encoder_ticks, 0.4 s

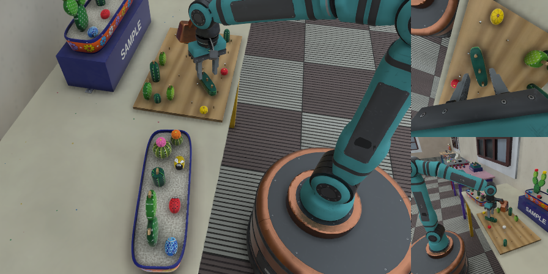R joints 24 -6 119 1 67 30, 525 -207 833, -1 1 -100, 81 58 0, 45. Camera 375 655 1583, 11 -61 -78, -98 -18 0
2324,1985,3404,2055,2808,2389,45

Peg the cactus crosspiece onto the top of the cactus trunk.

2323,1985,3406,2054,2805,2391,45
